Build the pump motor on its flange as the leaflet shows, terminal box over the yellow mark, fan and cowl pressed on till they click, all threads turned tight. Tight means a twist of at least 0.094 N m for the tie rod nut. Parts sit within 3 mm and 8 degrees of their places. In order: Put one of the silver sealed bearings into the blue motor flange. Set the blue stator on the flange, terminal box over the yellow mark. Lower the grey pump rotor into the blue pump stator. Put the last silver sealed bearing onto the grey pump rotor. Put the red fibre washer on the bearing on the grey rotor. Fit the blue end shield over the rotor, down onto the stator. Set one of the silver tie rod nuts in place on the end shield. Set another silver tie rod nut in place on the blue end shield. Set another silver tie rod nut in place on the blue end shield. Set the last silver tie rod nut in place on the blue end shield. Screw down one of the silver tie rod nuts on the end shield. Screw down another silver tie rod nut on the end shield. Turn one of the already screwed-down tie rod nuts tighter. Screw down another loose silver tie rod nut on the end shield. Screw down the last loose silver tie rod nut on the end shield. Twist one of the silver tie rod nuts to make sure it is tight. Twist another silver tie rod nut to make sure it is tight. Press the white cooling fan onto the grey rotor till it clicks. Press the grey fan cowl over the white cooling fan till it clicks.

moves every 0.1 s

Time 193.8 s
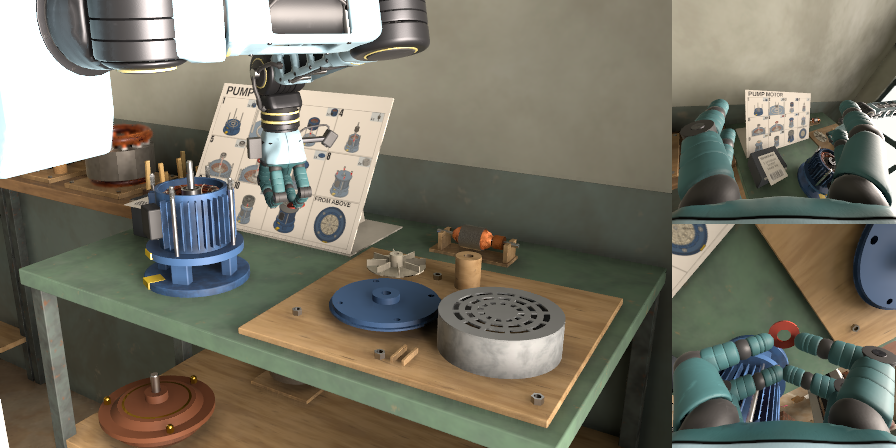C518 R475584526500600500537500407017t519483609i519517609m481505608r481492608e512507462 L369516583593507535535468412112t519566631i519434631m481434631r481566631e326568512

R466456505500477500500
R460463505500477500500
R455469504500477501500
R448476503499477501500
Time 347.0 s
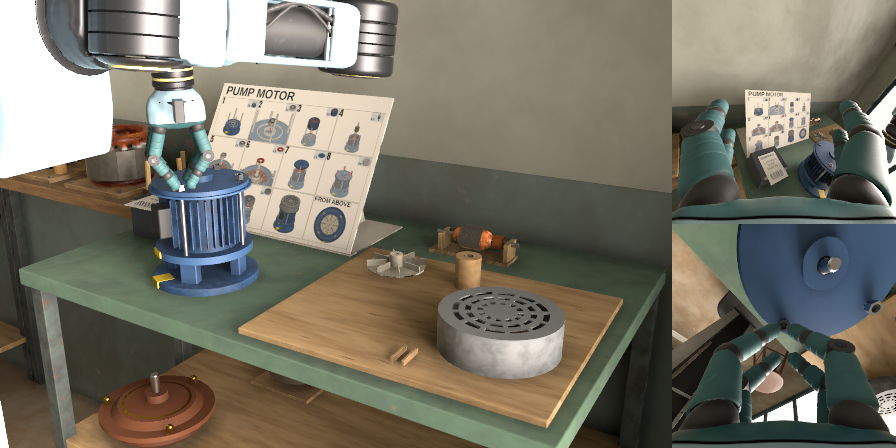C518 R440568513500600500591500541007t519488631i519511631m481512631r481489631e504515472 L369516583593507535535468412112t519566631i519434631m481434631r481566631e327568512

R509499505500429500500
R508500507500429500500
R506500508500429500500
R504501509500428500500
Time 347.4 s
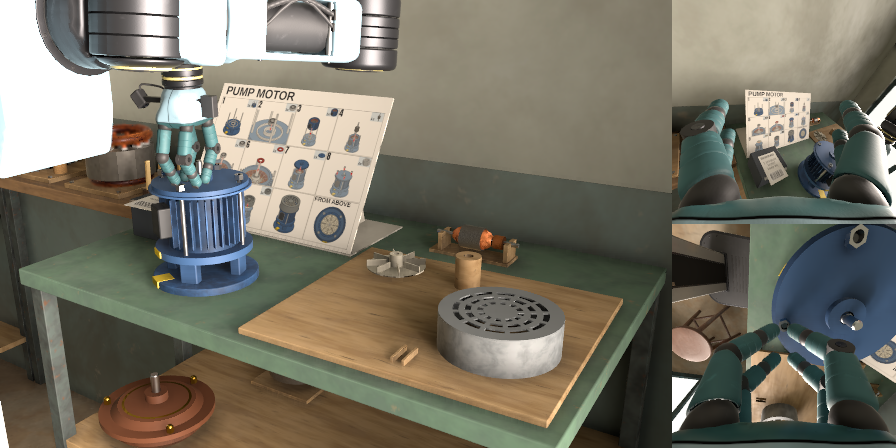C518 R442568515500600500529500596007t519488631i519511631m481512631r481489631e505513471 L369516583593507535535468412112t519566631i519434631m481434631r481566631e327568512

R502501510500430500500
R500502509500439500500
R499503506500451500500
R498503503500469500500
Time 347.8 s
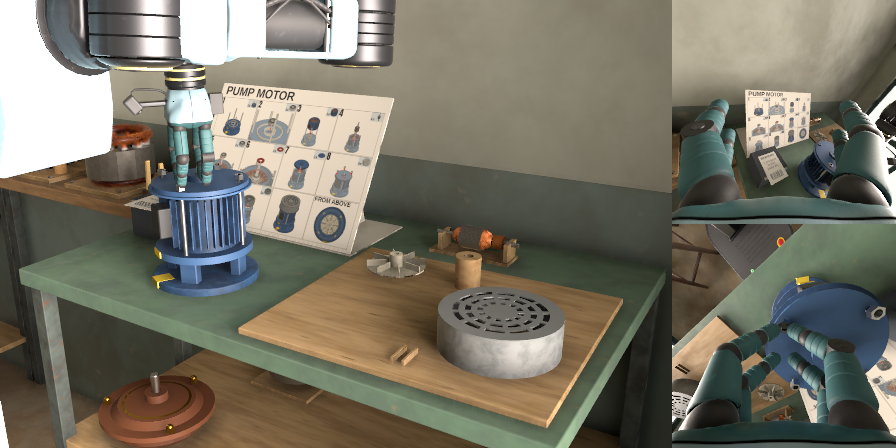C518 R442569519500600500460500592007t519488631i519511631m481512631r481489631e504512473 L369516583593507535535468412112t519566631i519434631m481434631r481566631e327568512

hold
R500500499
hold
hold
R501500498500503500500t500505500i500499500m500495500r500505500
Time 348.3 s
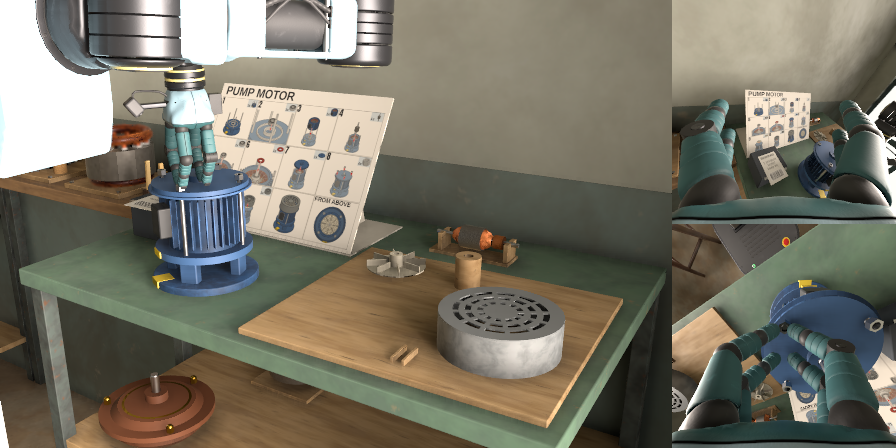C518 R442569519500600500453500588007t519488631i519511631m481512631r481489631e504512474 L369516583593507535535468412112t519566631i519434631m481434631r481566631e327568512

R501501497500508500500
R501501496500517500500t500506500m500494500r500506500
R501502494500528500500t500503498i500495498m500495498r500505498
R501503492500545500500t500508496i500487495m500489495r500511495
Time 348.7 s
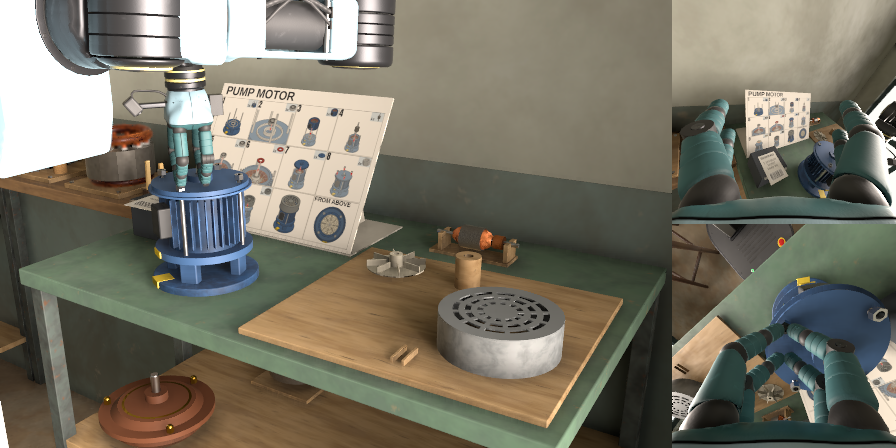C518 R442569518499600500469500595001t519493631i519511631m481507631r481493632e504513473 L369516583593507535535469412112t519566631i519434631m481434631r481566631e327568512

R501503490500559499500t500508496i500486494m500488494r500512494
R499503488500569499500i500487495m500488494r500512494
R497503488500572499500t500508496i500486494m500487493r500513493
R495503489500574500500t500509497i500485494m500486493r500514493
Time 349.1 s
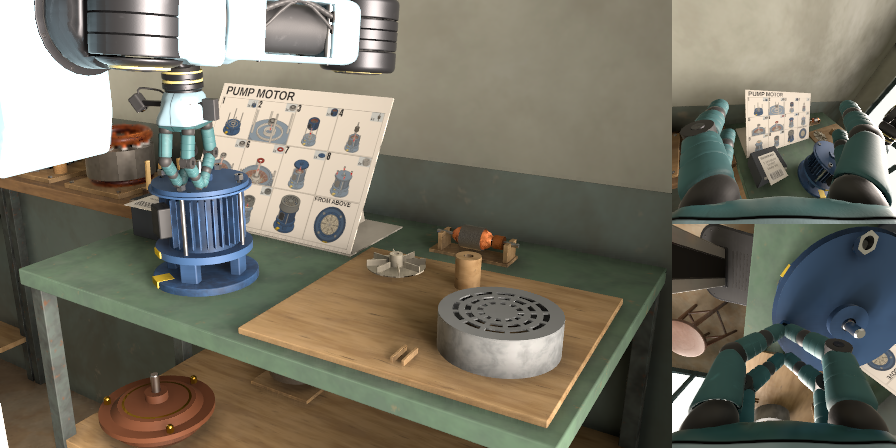C518 R442569515500600500542500591000t519494630i519508630m481506631r481494631e505515472 L369516583593507535535468412112t519566631i519434631m481434631r481566631e327568512

R493503490500574500500t500510496i500484493m500485492r500516492
R491503492500574500500t499511495i500483492m500483491r500517491
R490503494500573499500t499512494i500482490m500482490r500518490
R490503497499574500500
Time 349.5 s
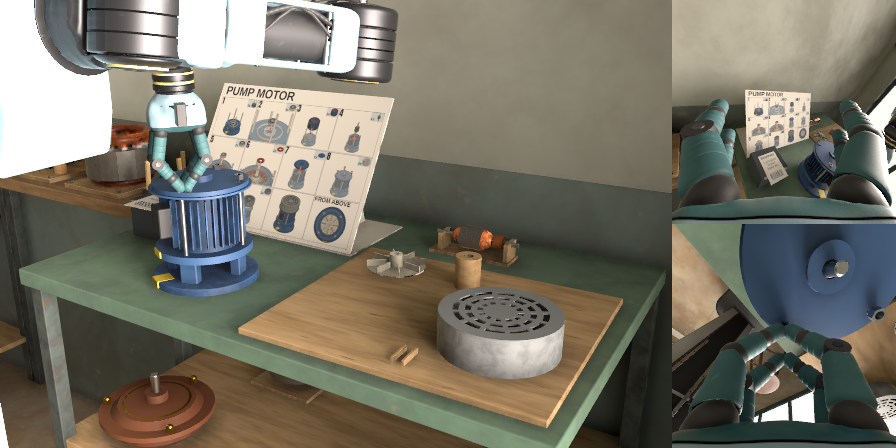C518 R439569513500600501597500525000t519494630i519507631m481505631r481495631e504517472 L369516583593507535535468412112t519566631i519434631m481434631r481566631e327568512

R489503499499574500500t500513493i500480489m500480489r500520489
R490503501499574500500t500514493i500478488m500479488r500521488
R491503504500573500500
R493503506500574500500
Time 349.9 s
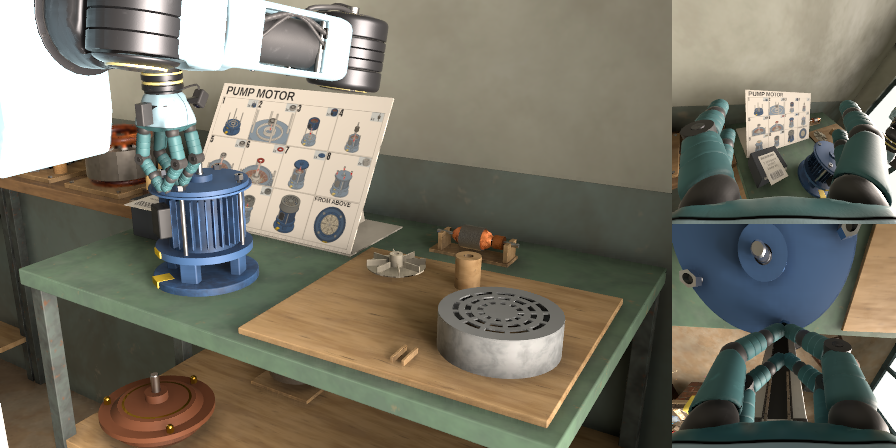C518 R435569513500600500581500441000t519494630i519507630m481505630r481495630e501520475 L369516583593507535535468412112t519566631i519434631m481434631r481566631e327568512

R494503507500574500500
R497503509500574501500
R499503509500574500500
R502503510500574501500
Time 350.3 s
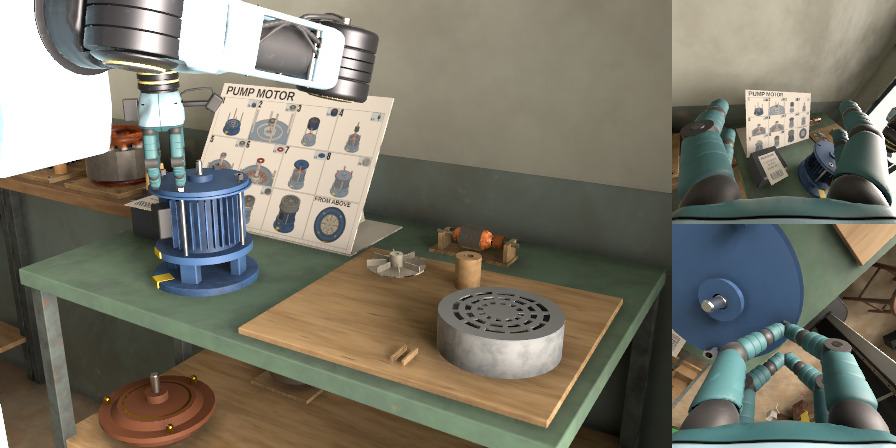C518 R433570517501600500506500400000t520494630i519507630m481505630r481495630e498523477 L369516583593507535535468412112t519566631i519434631m481434631r481566631e327568512

R504503509500574501500
R506503508500573501500
R508504507500573500500e501502499
R510504505500574500500e503498498
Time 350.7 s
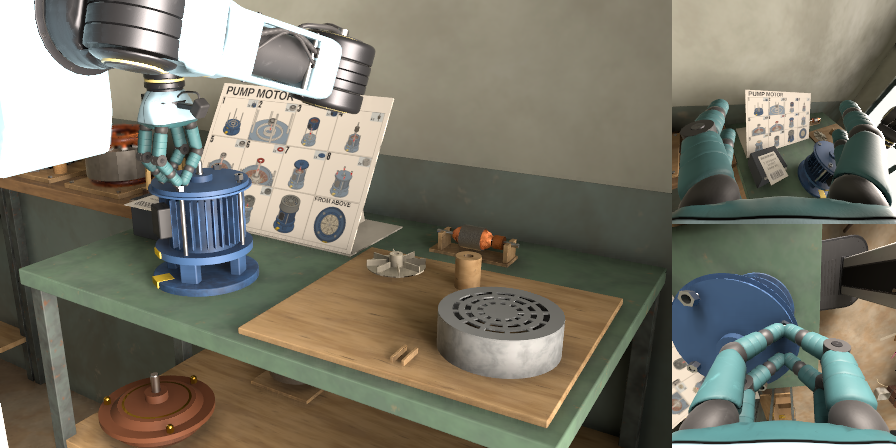C518 R435570520500600500428500431000t519494630i519506630m481505630r481495630e497526477 L369516583593507535535468412112t519566631i519434631m481434631r481566631e327568512

R511504503500572500500
R510503501501563500500
R509503499501550500500
R506503499501531500500
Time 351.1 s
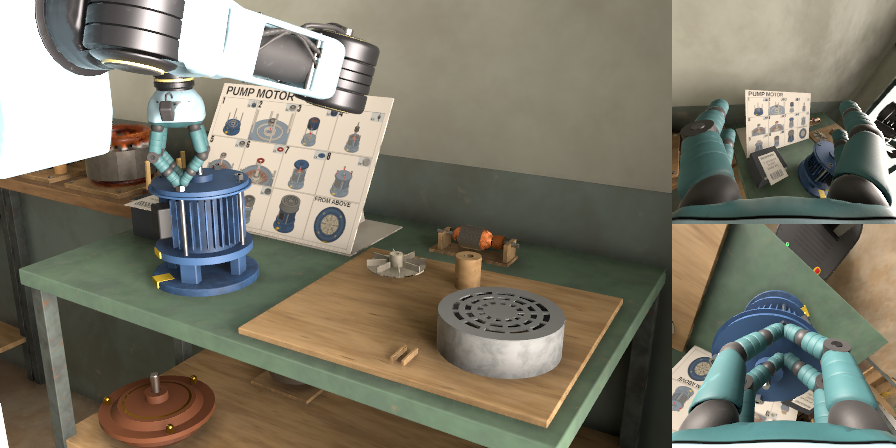C518 R437570522500600499400500494000t519494630i519506630m481505630r481495630e498526476 L369516583593507535535468412112t519566631i519434631m481434631r481566631e326568513

R503503499500516500500
hold
R501503499
hold
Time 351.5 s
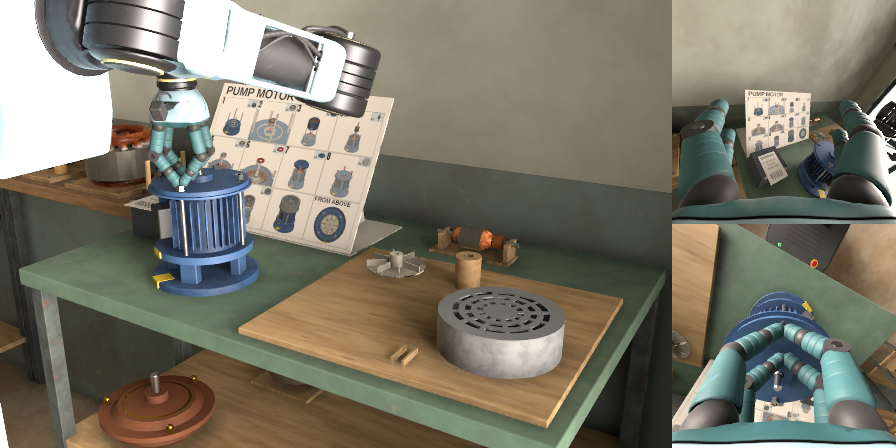C518 R438570522500600499401500515000t519494630i519506630m481505630r481495630e498527476 L369516583593507535535468412112t519566631i519434631m481434631r481566631e326568513

R501503499501499500500t499514493i500480489
R500502499501498500500t499510495i500485492m500485492r500515492
R500500499501495500500t499501499i500496498m500497498r500503498
R499499499501491500500t499495500i500504500m500505500r500495500
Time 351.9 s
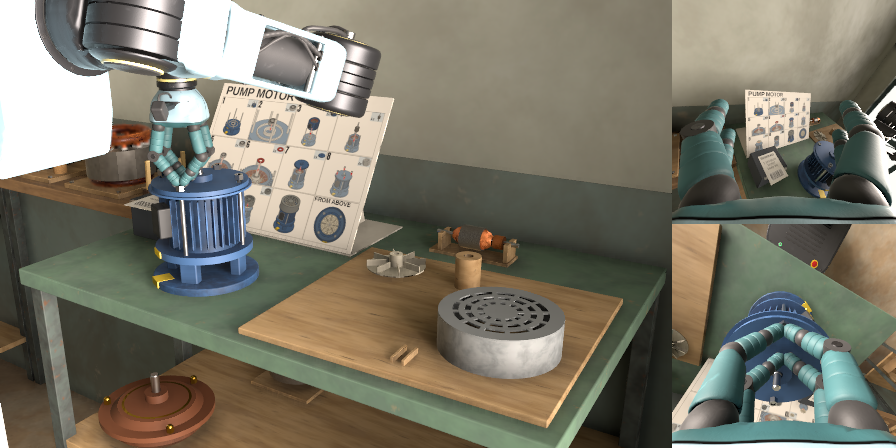C518 R438570522499600500401500511000t519494630i519507630m481506631r481494631e498527476 L369516583593507535535468412112t519566631i519434631m481434631r481566631e326568513

R498497499500485500500t499494501i500505501m500506501r500494501
R497496498500476500500
R495496498500466500500
R493497496501452500500m500501500r500499500
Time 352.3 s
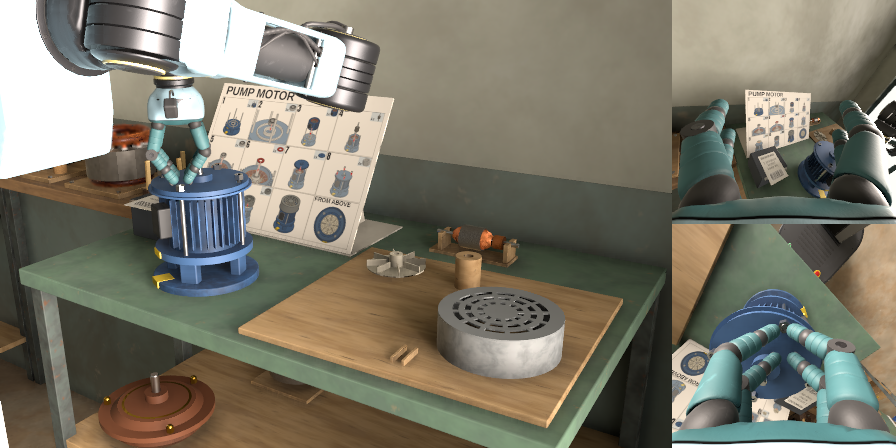C518 R437569521500600499402500480006t518488631i519511631m481511631r481489631e498525476 L369516583593507535535468412112t519566631i519434631m481434631r481566631e326568513

R491498495501440500500
R491499493500433500500
R492500491500430500500
R494500489500429500500
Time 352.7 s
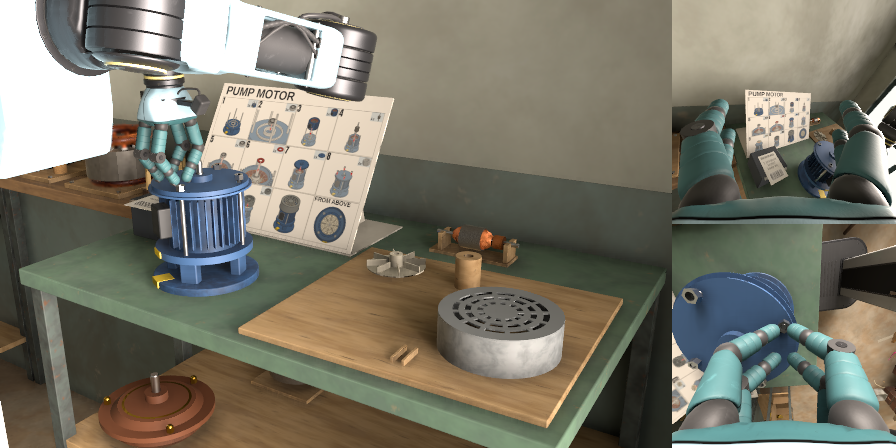C518 R434568520500600500437500422007t518488631i519511631m481511631r481489631e497522478 L369516583593507535535468412112t519566631i519434631m481434631r481566631e326568513

R496499488500429500500
R498500487500429500500
R501499487500429500500
R503500488500429500500
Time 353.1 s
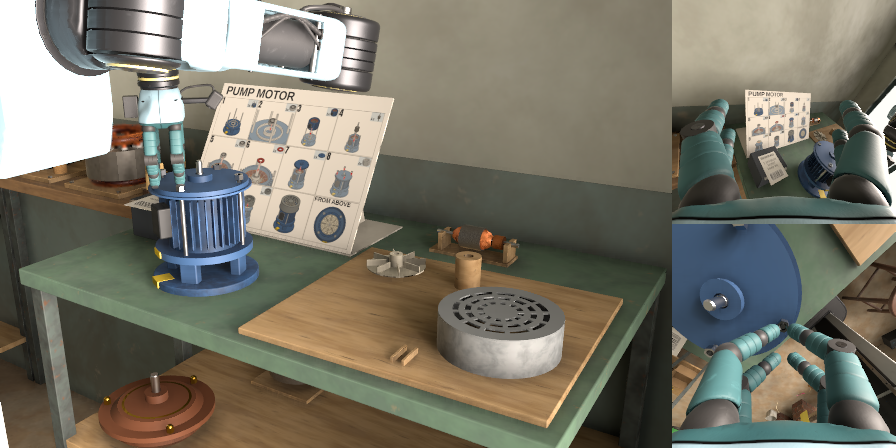C518 R433568515500600500528500404007t518488631i519511631m481511631r481489631e499520477 L369516583593507535535468412112t519566631i519434631m481434631r481566631e326568513

R506500489500429500500
R508499490500429500500
R509499491500429500500
R510500494499429500500
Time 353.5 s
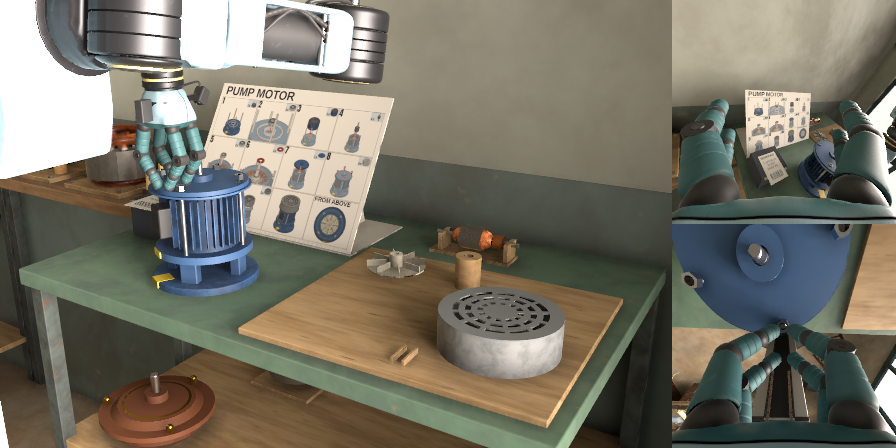C518 R436568513500600500591500458007t518488631i519511631m481511631r481489631e502517475 L369516583593507535535468412112t519566631i519434631m481434631r481566631e326568513

R511500496500429500500
R512500499500429500500
R512499500500429500500
R511499503500429500500
